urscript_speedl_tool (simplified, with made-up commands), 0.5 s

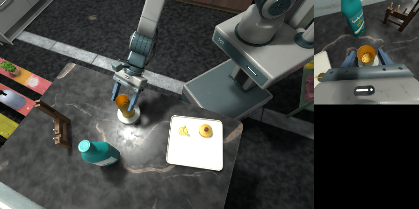R -167 573 283, -41 68 -61, -83 0 56, 70. Camera 700, -6 90 43, 100 7 0

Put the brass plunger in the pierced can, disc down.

speedl(in_tool([0.033, -0.057, -0.114, 0.03, -0.12, -0.04]), a=5)
rq_move(93)
